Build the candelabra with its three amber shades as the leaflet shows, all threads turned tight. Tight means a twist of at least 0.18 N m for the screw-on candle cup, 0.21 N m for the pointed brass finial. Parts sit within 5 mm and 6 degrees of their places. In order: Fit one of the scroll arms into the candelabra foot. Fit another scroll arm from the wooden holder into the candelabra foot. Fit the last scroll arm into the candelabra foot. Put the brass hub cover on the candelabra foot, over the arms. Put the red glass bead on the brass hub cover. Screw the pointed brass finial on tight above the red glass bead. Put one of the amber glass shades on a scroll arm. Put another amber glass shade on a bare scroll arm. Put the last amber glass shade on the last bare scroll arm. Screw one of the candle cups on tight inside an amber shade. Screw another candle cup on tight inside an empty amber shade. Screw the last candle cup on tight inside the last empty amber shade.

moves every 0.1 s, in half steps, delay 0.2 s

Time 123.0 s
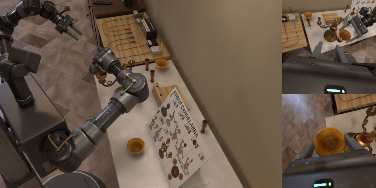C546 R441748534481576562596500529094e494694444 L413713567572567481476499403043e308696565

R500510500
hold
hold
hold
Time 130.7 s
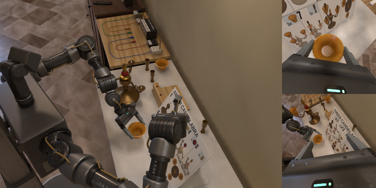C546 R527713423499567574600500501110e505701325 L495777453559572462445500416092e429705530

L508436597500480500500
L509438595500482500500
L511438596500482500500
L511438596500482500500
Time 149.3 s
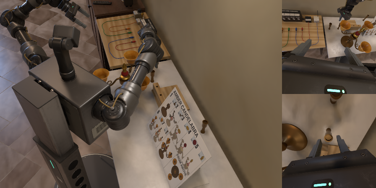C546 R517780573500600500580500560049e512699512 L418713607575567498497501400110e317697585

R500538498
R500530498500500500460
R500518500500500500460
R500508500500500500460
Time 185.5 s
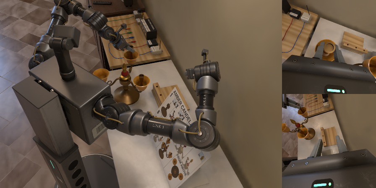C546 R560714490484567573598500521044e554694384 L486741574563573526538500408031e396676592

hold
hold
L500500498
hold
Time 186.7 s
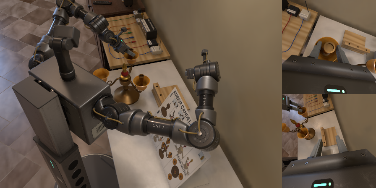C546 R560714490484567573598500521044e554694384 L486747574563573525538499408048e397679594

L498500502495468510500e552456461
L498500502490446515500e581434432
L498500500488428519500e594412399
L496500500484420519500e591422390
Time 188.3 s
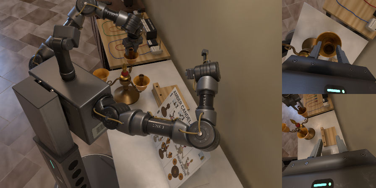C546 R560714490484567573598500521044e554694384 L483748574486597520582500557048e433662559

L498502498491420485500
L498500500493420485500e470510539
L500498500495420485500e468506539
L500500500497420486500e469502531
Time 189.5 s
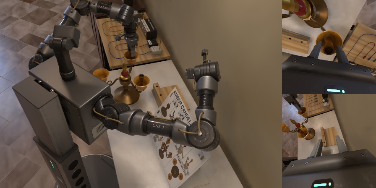C546 R560713490484567573598500521044e554694384 L484748574500600500463500593048e422667574

L500500502498500498500
L500498500498500498460
L500498500500500498460
L500498500500500500460
L500500500500500500466
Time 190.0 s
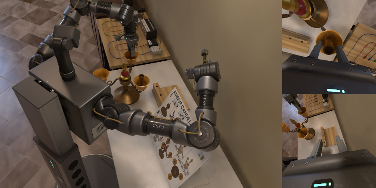C546 R560714490484567573598500521044e554694384 L484748574500600499463501593048e421667574

hold
hold
L500502500500508500500
L500502500500544500500
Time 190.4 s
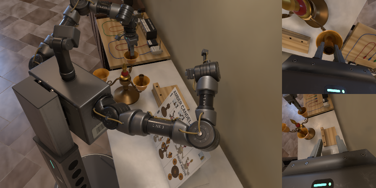C546 R560714490484567573598500521044e554694384 L484748574500600500463501593031e421667574

L500502500500582500500e497482488
L500502500500606500500
L500502500502610500500
L500502500502610500500
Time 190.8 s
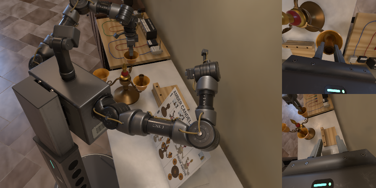C546 R560713490484567573598500521044e554694384 L484748573500600499500501600031e421665573

L500502502502610498500e498478482
L500502502500610498500
L500502502502612498500
L500502502502612498500
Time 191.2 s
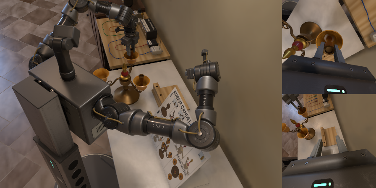C546 R560714490484567573598500521044e554694384 L484748573500600499570500572031e421661570

L500502502502610498500e501492492
L500502502500610498500e498500502
L500502502500612498500e497504506
L500502500500610498500
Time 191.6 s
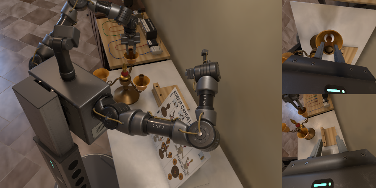C546 R560714490484567573598500521044e554694384 L484748573500600500600500502031e421658566

L500502500500610498500e498502504
L500502500500612498500
L500502500500612498500e497504506
L500502500500612498500e499504508
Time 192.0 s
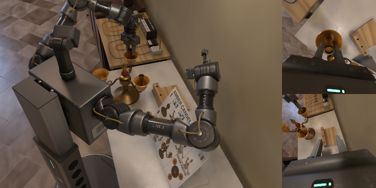C546 R560714490484567573598500521044e554694384 L483748573500600500573500432031e421658566

L500502500500610500500
L500502500500610500500e500502504
L500502500500610500500
L500502500500612500500e500504504
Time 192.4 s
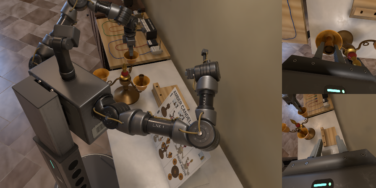C546 R560713490484567573598500521044e554694384 L483748573500600500504500400031e421658566

L500502500500612498500e500504504
L500502500500612500500e500502502
L500502500500612500500e500502502
L500502500500612500500
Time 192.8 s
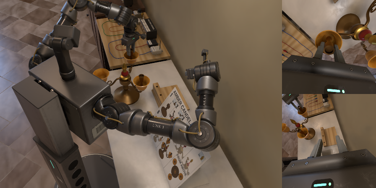C546 R560714490484567573598500521044e554694384 L483748574500600500433500426031e421658567

L500502500500610498500
L500502500500612498500
L500502500500604498500
L500502500500568500500
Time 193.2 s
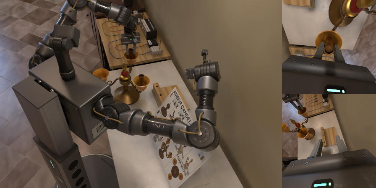C546 R560714490484567573598500521044e554694384 L484748574500600499400500495031e421657565

L500502500502528500500
hold
hold
L500502500500488500510
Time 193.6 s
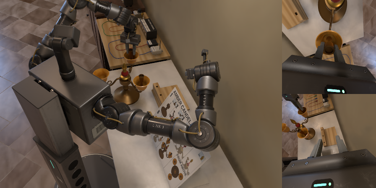C546 R560714490484567573598500521044e554694384 L484748574500600499406500534031e422655563

L500502500500470500507
L500502500500436500500
L500500500500406500500
L498500500498390500500
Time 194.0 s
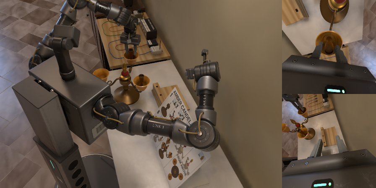C546 R560714490484567573598500521044e554694384 L484748573500600500404500526041e421655563

L500500500498386500500
L500498502500388500500
L500498500500386500500
L500500500500386500500
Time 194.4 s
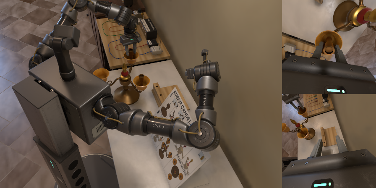C546 R560713490484567573598500521044e554694384 L484748574501600499414500449038e421659568

L500500500500386502500
L500500500500386502500
L500500500500388500500
L498502500500386500500e497510510
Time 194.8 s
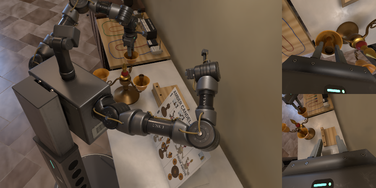C546 R560713490484567573598500521044e554694384 L484748574500600500477500403038e421663572

L498500500500386500500e498502502
L500498498498386500500e500498498
L500500498498386500500e500502502
L500500500500386500500e500500500
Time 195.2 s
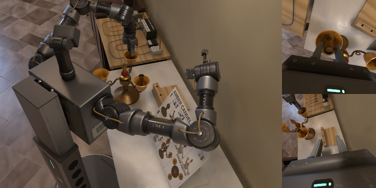C546 R560714490484567573598500521044e554694384 L484748574500600500554500416038e421666574

L498500502500388500500e500502502
L500500500500388500500e500498498
L500500500498386500500
L500500500498386502500e502500498
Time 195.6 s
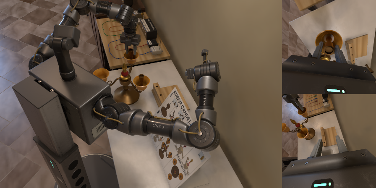C546 R560714490484567573598500521044e554694384 L484748574501600500595499470038e421666574

L500500502498386502500
L500498502500386502500e501494494
L498500500500386500500e498496498
L498498500500384500500e498492496
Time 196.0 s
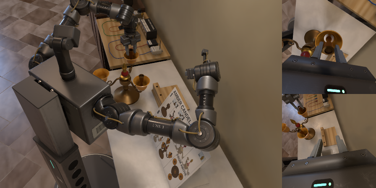C546 R560714490484567573598500521044e554694384 L484748574500600499583500555038e422667574

L500500498500386500500e500502502
L500500500500388500500e502500500
L500502500500388500500e500498498
L500500500498386500500e500500500
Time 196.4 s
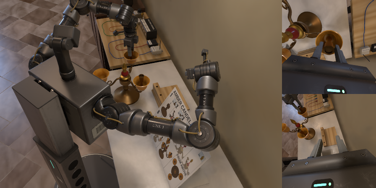C546 R560713490484567573598500521044e554694384 L484748574501600500518500598038e421666574

L498498498498390500462
L498498500498414500500
L500500502500450500500
L500500502500514500500
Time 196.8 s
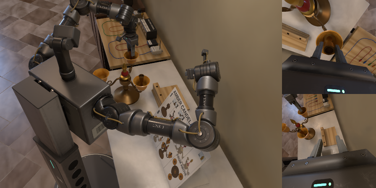C546 R560714490484567573598500521044e554694384 L484748573501600500445501584038e421667574

L500500500500574500500e499482486
L500500498502606500500
L498500500502612500500
L498500502502612500500
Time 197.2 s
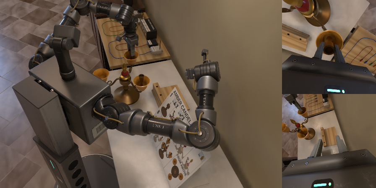C546 R560714490484567573598500521044e554694384 L484748574501600499454501589032e421667574

L498500502502612500500e498474480
L498500502502610500500
L498500502502612500500
L500500502502612498500
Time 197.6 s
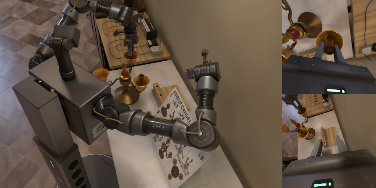C546 R560713490484567573598500521044e554694384 L484748573500600499529501596031e421663571

L500500502502612498500
L500500502502610498500e499492492
L500500502502610498500e498498500
L500500502500612498500e498502504
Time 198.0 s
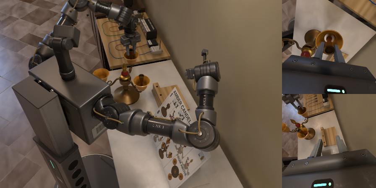C546 R560714490484567573598500521044e554694384 L484748573500600499588500547031e421659567

L500500502500612498500
L500500502500610498500e496500502
L502500502500612498500e496500504
L502500502500612498500e497502506
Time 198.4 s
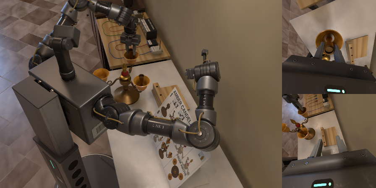C546 R560714490484567573598500521044e554694384 L483748573500600500596500472031e421658567

L502500502500614498500e498500504
L502500502498612498500
L502500502498610498500e498502504
L502500500500610498500e498502504
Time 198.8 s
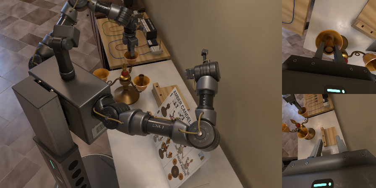C546 R560713490484567573598500521044e554694384 L483748573500600500539500408031e421658567

L502500500500612500500e500504504
L502500500500612500500e500502500
L502500500500612500500
L502500500500610500500e500500500
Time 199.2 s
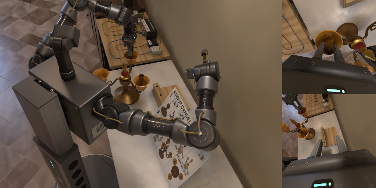C546 R560713490484567573598500521044e554694384 L483748574500600500463500407031e421658567

L500500500500612500500
L500500500500612498500e500502504
L500500500500612498500
L500500500500610498500
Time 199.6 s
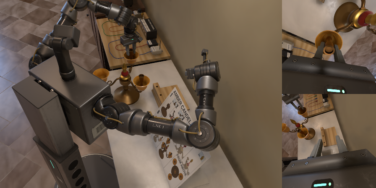C546 R560713490484567573598500521044e554694384 L483748574500600500413500451031e421658567

L500500500502604498500
L500500500502568498500
L500500500500528500500
hold
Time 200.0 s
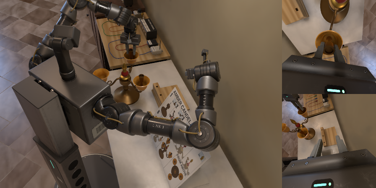C546 R560714490484567573598500521044e554694384 L484748574500600500405500531031e421656564

hold
L500500500500500500500
L500500500500494500510
L500500500500482500507
L500500500500456500500
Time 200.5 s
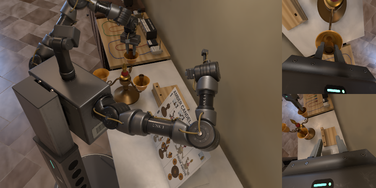C546 R560714490484567573598500521044e554694384 L484748574500600500407500537031e421656564

L500500500500422500500
L498500500500396500500
L498500500500386500500
L500500500500386500500
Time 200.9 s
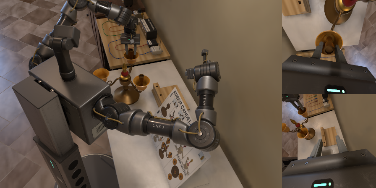C546 R560714490484567573598500521044e554694384 L484749574500600500400500498038e421657565

L500500500498386500500
L500500500498386500500
L500500500500386500500
L500500500500386502500
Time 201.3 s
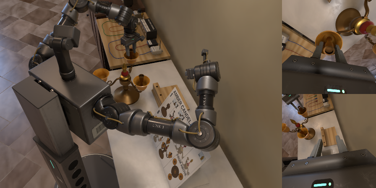C546 R560714490484567573598500521044e554694384 L484749574501600499432500427038e421662570

L500500500500384502500
L498500500500386500500e501508506
L498500500500386500500
L498500500500386500500e498498500
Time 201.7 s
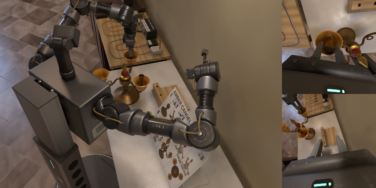C546 R560714490484567573598500521044e554694384 L484749574500600500505500400038e422666574

L500500500498384500500e500500500
L500498502500386500500e501494494
L500500500500386500500e500502500
L500500500500386500500e500498498
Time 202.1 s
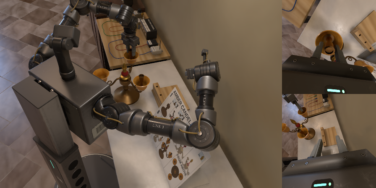C546 R560714490484567573598500521044e554694384 L484748574501600500576499435038e421667574

L500500500498384500500
L500500500498384500500e500498500
L500502500498386500500e500496498
L500500500500386502500e500494496
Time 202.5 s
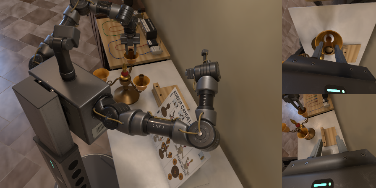C546 R560713490484567573598500521044e554694384 L484748574501600500600499509038e421667574

L498500498500386502500e502502500
L498500500500384500500e500502500
L500500500500386500500e498498498
L500498502498386500500e500500500
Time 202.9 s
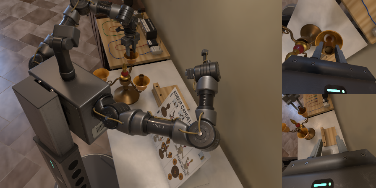C546 R560714490484567573598500521044e554694384 L484749574500600500563500578038e422667574

L500498500498386500500e500498500
L500500500498384500500e500504504
L500500500500384500500
L500502500500400500462e501510506
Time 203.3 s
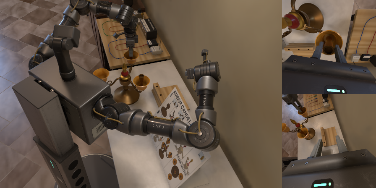C546 R560713490484567573598500521044e554694384 L484749574501600500498501600038e421667574

L498502502500430500500
L498500500500484500500
L498498500500548500500
L498498500500592500500e499480486
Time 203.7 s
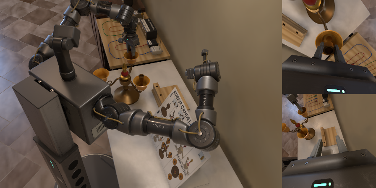C546 R560714490484567573598500521044e554694384 L484749574501600500434501575031e421668575

L498498500500610500500
L498498500500612500500
L498498502502614500500e500476480
L498498502502612500500
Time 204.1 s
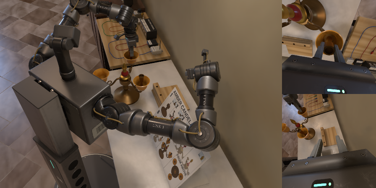C546 R560714490484567573598500521044e554694384 L484749573501600499489501599031e421666573

L498498502502610500500
L498498502502610498500e498476478
L500498502500614498500
L500498504502612498500e499488488
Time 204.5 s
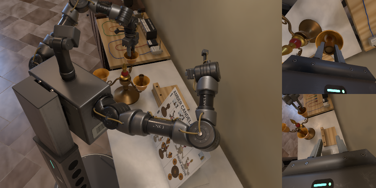C546 R560714490484567573598500521044e554694384 L484749573500600499562501578031e421662570

L500498504502612498500e498498500
L500498504502612498500
L500498504500612498500e498498502
L500498504500612498500e498502504
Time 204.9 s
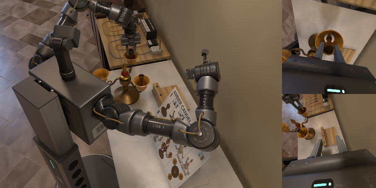C546 R560714490484567573598500521044e554694384 L484749573500600499599500512031e421659567

L502498504500612498500
L502498504500612498500e498500502
L502498504500612498500
L502498502500612498500e497502506
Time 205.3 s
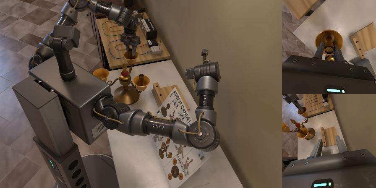C546 R560714490484567573598500521044e554694384 L483749573499600500584500446031e422659567

L502498502500610498500e495502506
L502498502500612498500
L502498502500612498500e498502502
L502498502500612500500
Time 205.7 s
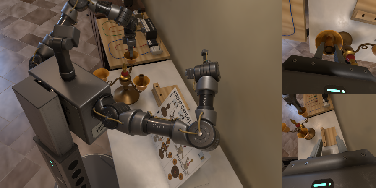C546 R560714490484567573598500521044e554694384 L483749574500600500513500401031e421659567

L502498500500612500500e500504504
L502498500500612500500
L502498500500612500500e500500502
L502498500500612500500e500502502
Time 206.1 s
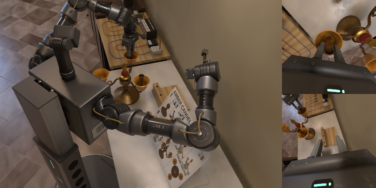C546 R560713490484567573598500521044e554694384 L483749574500600500439500420031e421659567

L502498500500610500500
L502498500500612498500
L500498500500612498500
L500498500500590500500
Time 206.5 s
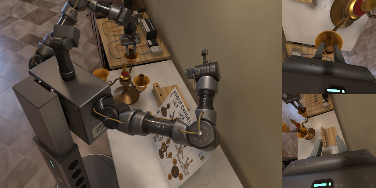C546 R560714490484567573598500521044e554694384 L484749574500600500401500486031e421658567

L500498500500548500500
hold
hold
hold
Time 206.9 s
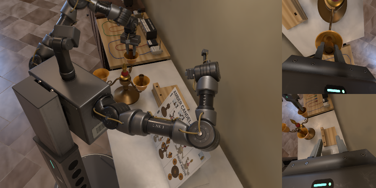C546 R560714490484567573598500521044e554694384 L484749574500600499406500535031e422656563

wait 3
L498496500
hold
hold
L500496500500488500510
L500496500500472500507
L500496500500440500500
L498500500500412500500
